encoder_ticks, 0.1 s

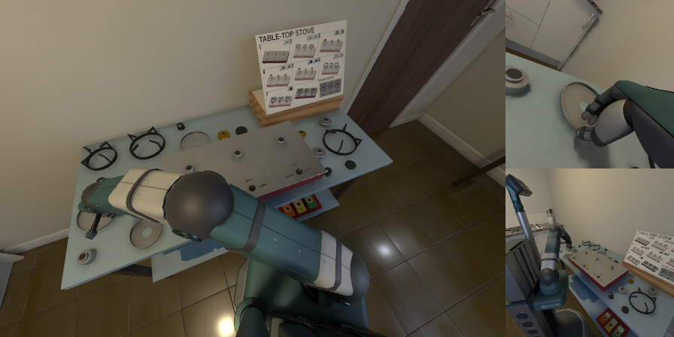R joints -82 47 77 15 0, 143 714 41, 1 7 -100, 13 99 8, 14, tips 15 32 124, 21 61 126, 4 62 125. Torso joints 479. Base. Camera 9 184 658, 54 8 -84, 14 -99 0
1113,2584,2920,2217,2046,14,15,32,124,21,61,126,4,62,125,479,0,0,2048

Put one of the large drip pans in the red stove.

1112,2588,2925,2204,2047,15,15,32,124,21,61,126,4,62,125,479,0,0,2048
